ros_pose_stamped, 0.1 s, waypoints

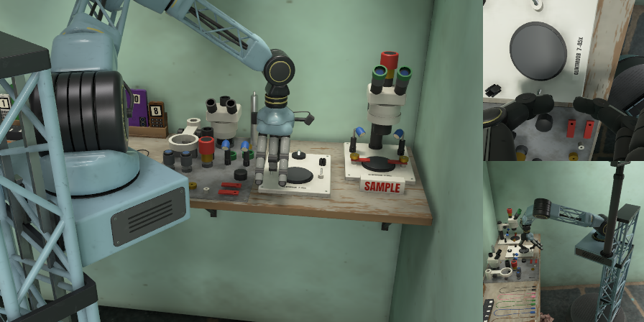R 688 168 68, -1 0 -100, -78 -63 1, 26, tips 0 -25 157, 30 124 157, 0 24 160, -30 124 158. Base. Camera -305 -753 717, 62 66 -43, 73 -69 -1
pose: {position: {x: 0.6883, y: 0.1681, z: 0.0675}, orientation: {x: 0.902, y: -0.433, z: -0.002, w: 0.002}}
gripper: {position: 0.0259}
thumb: {thumb_x: 0.0000, thumb_y: -0.0255, thumb_z: 0.1573}
index: {index_x: 0.0303, index_y: 0.1244, index_z: 0.1573}
middle: {middle_x: 0.0000, middle_y: 0.0237, middle_z: 0.1601}
ring: {ring_x: -0.0303, ring_y: 0.1240, ring_z: 0.1575}
base: {forward: 0.0000, left: 0.0000, turn_left: 0.000}

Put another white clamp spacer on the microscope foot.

pose: {position: {x: 0.6322, y: 0.2047, z: 0.0688}, orientation: {x: 0.900, y: -0.437, z: -0.005, w: 0.003}}
gripper: {position: 0.0261}
thumb: {thumb_x: 0.0000, thumb_y: -0.0260, thumb_z: 0.1575}
index: {index_x: 0.0303, index_y: 0.1244, index_z: 0.1575}
middle: {middle_x: 0.0000, middle_y: 0.0244, middle_z: 0.1603}
ring: {ring_x: -0.0303, ring_y: 0.1228, ring_z: 0.1585}
base: {forward: 0.0002, left: 0.0000, turn_left: 0.000}
